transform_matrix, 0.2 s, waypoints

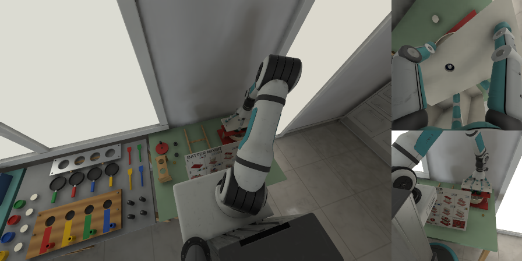R 513 -320 984, 0 0 -100, -100 2 0, 118, tips 0 -73 147, 100 -33 139, 38 52 147, -38 52 147, -98 -33 140. Base. Camera 11 164 1794, 54 -16 -83, -28 -96 0
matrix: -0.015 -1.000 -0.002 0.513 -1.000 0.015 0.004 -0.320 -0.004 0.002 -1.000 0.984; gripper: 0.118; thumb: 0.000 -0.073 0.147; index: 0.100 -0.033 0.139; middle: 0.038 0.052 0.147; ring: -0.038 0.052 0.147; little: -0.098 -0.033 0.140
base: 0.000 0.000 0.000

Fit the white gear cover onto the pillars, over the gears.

matrix: -0.015 -1.000 -0.001 0.513 -1.000 0.015 0.004 -0.320 -0.004 0.001 -1.000 0.979; gripper: 0.103; thumb: 0.000 -0.045 0.145; index: 0.094 -0.030 0.143; middle: 0.040 0.030 0.145; ring: -0.040 0.030 0.144; little: -0.092 -0.030 0.144
